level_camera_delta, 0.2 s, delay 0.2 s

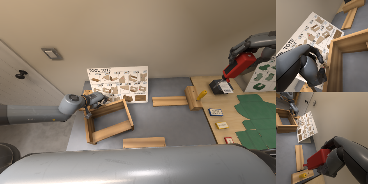R 404 288 317, 3 100 2, -76 1 65, 36, tips 10 20 123, 26 72 124, 6 73 124, -14 43 57. L -234 617 298, -1 100 6, -56 4 -83, 5, tips 17 -31 107, 25 -61 109, 6 -44 75, -13 -40 66. Base. Head -2 58. Camera 781, 0 85 53, 100 0 0

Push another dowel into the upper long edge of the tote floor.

R499499500500500500485t509542485i498477493m500477490r500500500 L494508495494500501499t500500500i500500500m500501500r500500500 B500500500
